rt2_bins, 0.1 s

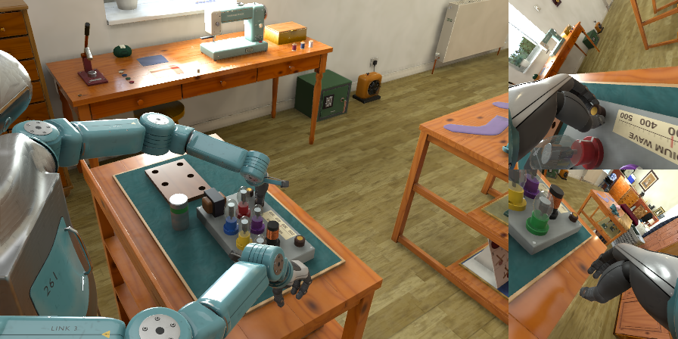R 581 60 104, 0 0 -100, 81 58 0, 32, tips 15 23 125, 21 70 126, 4 70 126. L 556 463 74, 0 0 -100, -17 -99 0, 21, tips 15 -29 124, 20 -65 125, 3 -66 125. Base. Camera 419 -603 915, 9 82 -56, 100 -9 3

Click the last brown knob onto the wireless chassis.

0 128 128 128 128 128 128 169 128 128 128 128 128 128 128 128 128 128 128 127 128 128 128 235 127 138 132 128 121 130 128 124 129 128 128 128
